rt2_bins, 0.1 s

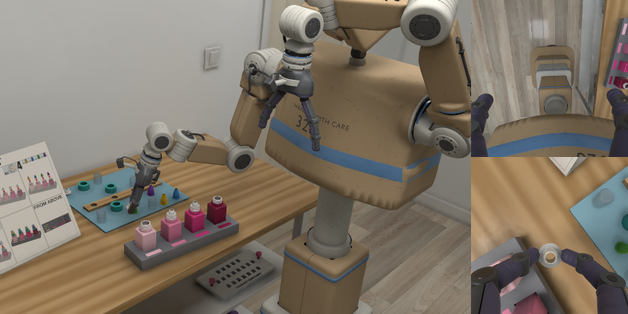R 352 -461 126, 26 -21 -94, -63 -77 0, 22, tips 0 -19 146, 0 20 146. L 283 19 509, 0 0 -100, 0 -100 0, 126, tips 0 75 146, 0 -74 147. Base. Camera 1166 674 973, -66 -61 -44, -70 71 7

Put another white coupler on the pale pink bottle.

0 128 143 130 128 130 148 240 128 128 128 128 128 128 128 128 128 128 128 128 0 128 128 128 128 128 128 128 128 128
